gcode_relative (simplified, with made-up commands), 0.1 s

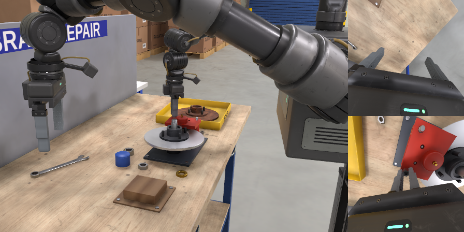R 504 -392 115, 0 0 -100, -42 91 0, 16. L 620 313 271, 0 0 -100, -27 96 0, 110. Base. Camera 234 946 544, 19 -93 -31, -98 -21 3

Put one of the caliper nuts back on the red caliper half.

T1 G91 G1 X0.0 Y0.0 Z0.0 A0.0 B0.0 C-11.3 S0.0
